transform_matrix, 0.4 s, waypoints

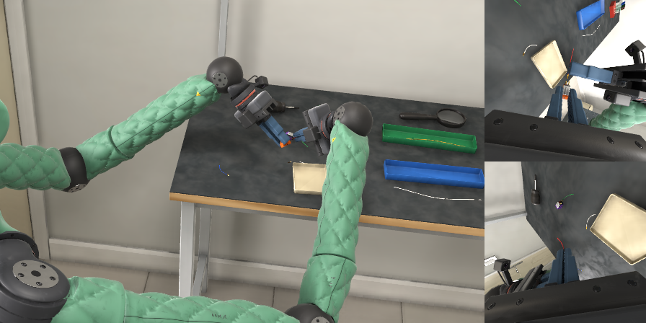R 915 -29 963, 2 75 -66, -2 -66 -75, 1. L 869 -15 962, 32 -72 -62, -2 -66 76, 11. Camera -265 -1127 2112, 53 59 -61, 77 -63 7
right matrix: 1.000 -0.015 0.016 0.915 -0.022 -0.657 0.753 -0.029 -0.001 -0.753 -0.658 0.963; gripper: 0.001
left matrix: 0.946 -0.016 0.324 0.869 0.235 -0.655 -0.718 -0.015 0.224 0.755 -0.616 0.962; gripper: 0.011

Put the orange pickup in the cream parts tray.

right matrix: 1.000 -0.019 0.024 0.911 -0.031 -0.656 0.754 -0.028 0.001 -0.754 -0.657 0.963; gripper: 0.000
left matrix: 0.945 -0.019 0.327 0.868 0.235 -0.657 -0.716 -0.015 0.228 0.753 -0.617 0.962; gripper: 0.000
